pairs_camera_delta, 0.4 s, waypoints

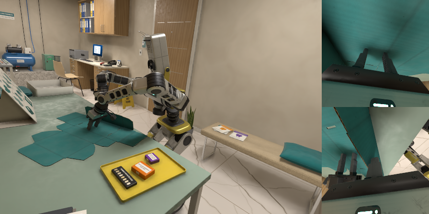R -346 30 1107, 12 99 -3, 41 -2 91, 0. L -387 110 1007, -48 75 45, -44 24 -87, 43. Base. Camera 476, 10 -94 -31

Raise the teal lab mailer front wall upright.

R: position x=-18 y=+31 z=-12 rotation rx=-4.8 ry=-0.1 rz=-7.7 | L: position x=+0 y=+7 z=+4 rotation rx=+0.0 ry=+0.3 rz=-0.6 grip=+1 | base forward=+0 left=+0 turn_left=+0.0
